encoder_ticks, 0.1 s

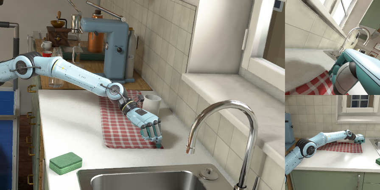R joints -50 50 5 43 -37 24 53, 955 800 15, 31 33 -89, 82 38 43, 0, tips 25 53 96, 20 57 148, 8 52 88, -12 48 78, -26 46 71. Camera 2249 284 711, -89 30 -34, 28 95 11
1479,2621,2102,2538,1626,2321,2647,0,25,53,96,20,57,148,8,52,88,-12,48,78,-26,46,71

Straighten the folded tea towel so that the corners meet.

1479,2621,2097,2536,1635,2326,2637,0,25,53,96,20,57,149,8,52,88,-12,48,78,-27,46,71
